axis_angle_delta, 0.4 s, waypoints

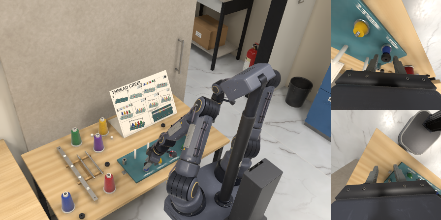R 386 -333 181, 0 0 -100, -65 76 0, 44. L 402 130 70, 31 31 -90, -71 71 0, 43. Base. Camera -525 847 1436, 58 -51 -64, -62 -78 7

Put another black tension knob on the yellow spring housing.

right position: 0.0 0.0 0.0
left position: -2.0 3.0 3.2; rotation: -0.58 0.68 -0.46 2.6; gripper: 5.5
base: 0.0 0.0 0.0
